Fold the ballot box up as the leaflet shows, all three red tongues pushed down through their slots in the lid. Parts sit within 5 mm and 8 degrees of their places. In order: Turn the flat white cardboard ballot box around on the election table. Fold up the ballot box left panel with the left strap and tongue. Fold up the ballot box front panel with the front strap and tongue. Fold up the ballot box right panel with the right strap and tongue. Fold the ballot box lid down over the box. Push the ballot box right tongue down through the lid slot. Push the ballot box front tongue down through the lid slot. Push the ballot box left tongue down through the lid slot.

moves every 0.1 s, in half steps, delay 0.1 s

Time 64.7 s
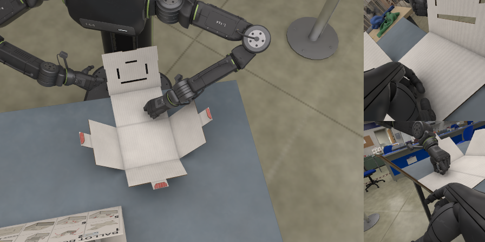C563 R446859481552554566579500439052t513496604i515584605m505537562r492534555l482533550e342821500 L500868447499600505599500516003t514472586i516449587m505463561r492466554l482467549e582791477

Ri499501500 L506494492m500500501
Ri498499500 L509462478t500508504i498493504r500500501l500500501
Ri499498500 L514446449500502500500t500506503
R500500502i499497501 L517452417500504500500t500502501m500500501
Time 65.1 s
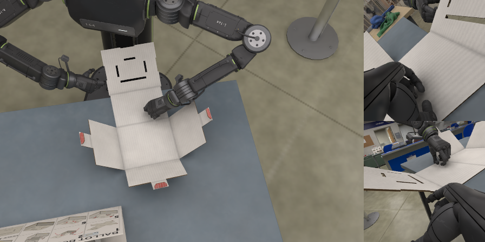C563 R446865482551554567579500439054t513496604i514587605m505537562r492534555l482533550e343823501 L501867445499600505599500516010t514477589i515444590m505464562r492466554l482467549e582791477

L522472391500506500500
Ri500498500 L525488377500506500500
Ri500498500 L525494371498506500500
L525496371498506500500e461498428
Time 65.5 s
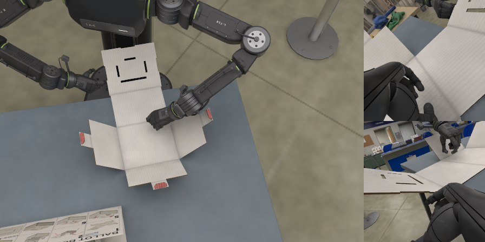C563 R446865482551554567579500439052t513496604i513583605m505537562r492534555l482533550e343823501 L505861426500600506599500513013t514479590i514442591m505464562r492466555l482467550e579790469

L520496395
L512496436
L507498474
L502498496498500500500
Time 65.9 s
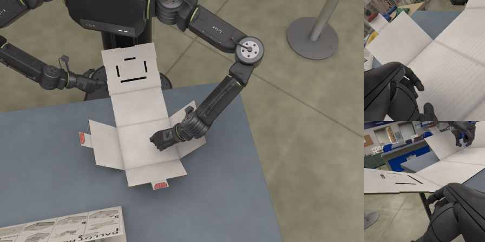C563 R446865482551554567579500439052t513496604i513583605m505537562r492534555l482533550e343823501 L508860410499600506599500510013t514479590i514442591m505464562r492466555l482467550e574790462

hold
L500500502
hold
L500504496
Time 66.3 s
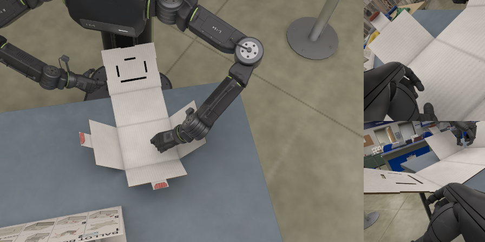C563 R446865482551554567579500439052t513496604i513583605m505537562r492534555l482533550e343823501 L508860410499600505599500510013t514479590i514442591m505464562r492466555l482467550e574790462

L505518472500502500500
L510534450
L510540452
L505538472
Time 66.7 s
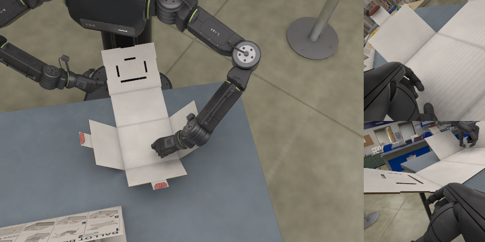C563 R446865482551554567579500439052t513496604i513583605m505537562r492534555l482533550e343823501 L510865404499600506600500509013t514479590i514442591m505464562r492466555l482467550e571792457

L502528492
R500494502 L500518502
R502466492498502500500 L500512504i500500501
R507434478e491472478 L500512502
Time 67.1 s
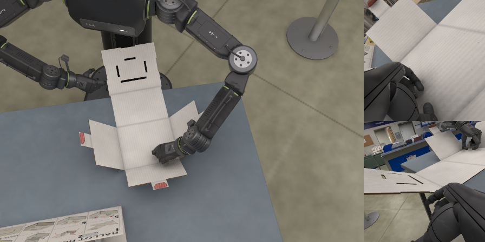C563 R446865482551554567579500439052t513496604i513583605m505537562r492534555l482533550e343823501 L510868402499600505600500510013t514478589i514442590m505464562r492466555l482467550e570794456

R511408470494506500500 Lt500498501i500501501
R513398466490508500500i500501500 Lt500495499i500504499m500500498r500500498l501500498
R517396467486510501500i500502500 Lt501492498i501507498m500500497
R522398461484512499500 Li501506499r500500498
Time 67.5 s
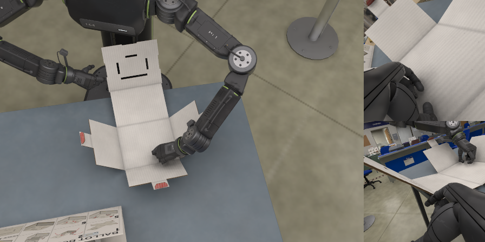C563 R448849476554558561576498435048t513496604i511576607m505537562r492534555l482533550e340816497 L510867402499600505600500510007t514475588i515446587m505464561r492466554l482467548e570794456

R530404451482512499500i503509498 Lt500496500i500502502m500500497r500500498l500500498
R538412441482514499500i503511497 Lt500501502i499498503m500500497r500500498
R543418436482514499500i504513497 L502510506500502498500t500504503i499496504r500500498l500500498
R547424432480516499500i503514497 Lt500505503i499495504m500500497r500500498l500500498
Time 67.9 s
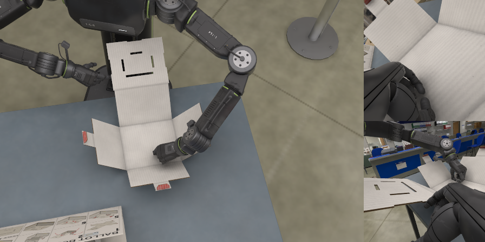C563 R453834467557564551571492431049t513496604i512578606m505537562r492534555l482533550e342811488 L510868402499600505600500509001t514471587i516451587m506464557r492466551l482467546e570794456

R555436430480516497500i503513497e537482427 Lm500499499l500499499
R563448430478516499500i502508498 Lt500505502i499495502
R571460431478516499500 Li499495503m500500502r499500501l500500501
R571466427480516499500i500502500 Lm500501503r500500502l500500502
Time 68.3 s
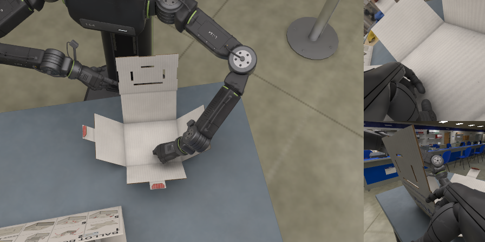C563 R463825455561569538565483426054t513496604i514588604m505537562r492534555l482533550e349809476 L510868402500600505600500509007t514475588i515448589m506463556r492466550l482466546e570794456

R563474418484514499500i500501500 Lr500500502
R549484414488510500500i499499500 Li499495503m500500502r500500502l500500502
R531500429488508506500i499498500 Lt500503503m500500502
R518514453488508512500i499499500 Lr500500501
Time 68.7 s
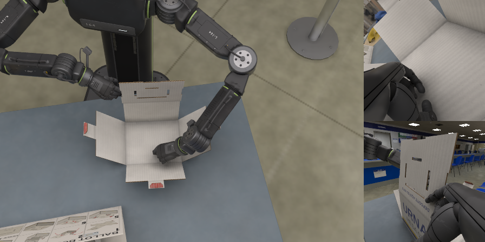C563 R472822441563572529561478424053t513496604i514586605m505537562r492534555l482533550e359809466 L510868402500600505600500509006t515474588i515448589m506464560r492466553l482466548e570794456

R509524472487508516500i499499500 Lr500500501
R507526480487508518500 L500510502l501501501
R507528482489506518500i498499500 Lm500500501r500500501
R507526484489506518500
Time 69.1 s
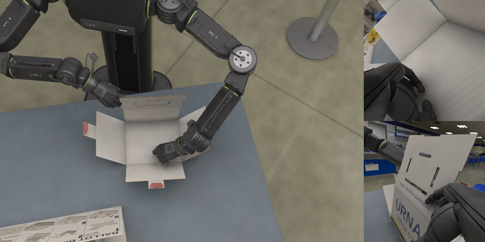C563 R474826437557579521560478423052t513496604i513584605m505537562r492534555l482533550e363810463 L510868402500600505600500509006t515474588i515447589m506464561r492466554l482467549e570794456

R504520488
Ri499500500
R500504498498502502500
hold
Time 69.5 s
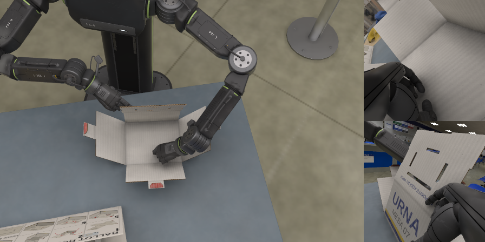C563 R474828435553583518560478423052t513496604i512583605m505537562r492534555l482533550e364810462 L510868402500600505600500509006t515474588i515447589m506464561r492466554l482467549e570794456

R500500500
hold
R504496500500502500500
R514488501500508500500 L500514502
R522480501500512500500
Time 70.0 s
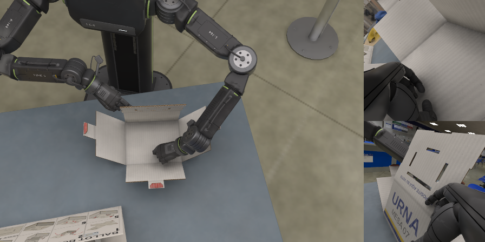C563 R475828435553583517559478422051t513496604i512582605m505537562r492534555l482533550e365810462 L510868402500600505600500509006t515474588i515447589m506464561r492466554l482467549e570794456

R528476501500516500500i500502500
R528476501500516500500
R528476501500516500500
R528476501500516500500
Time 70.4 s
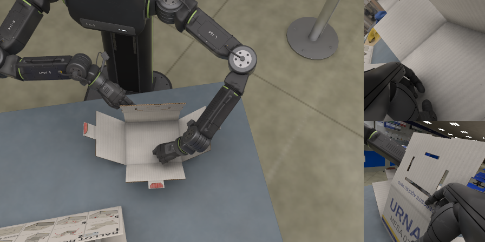C563 R479824435554583513552478418052t513496604i512583606m505537562r492534555l482533550e371811459 L510868402500600505600500509006t515474588i515447589m506464561r492466554l482467549e570794456

R528476501500516500500
R524480503500514500500
hold
R506494500
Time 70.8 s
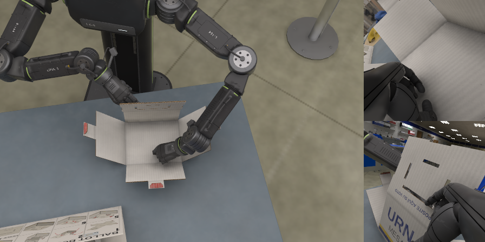C563 R483821435555583508545478413051t513496604i512582606m505537562r492534555l482533550e376811456 L510868402500600505600500509006t515474588i515447589m506464561r492466554l482467549e570794456

Ri501502499e502490496
hold
hold
Ri500503499
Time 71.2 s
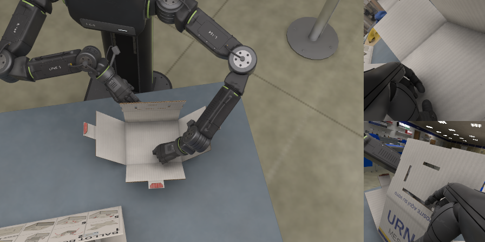C563 R484820435555583507544478413052t513496604i513582605m505537562r492534555l482533550e376810455 L510868402500600505600500509006t515474588i515447589m506464561r492466554l482467549e570794456

hold
R498508498
R498516496
R499520486i499501500
R501518478
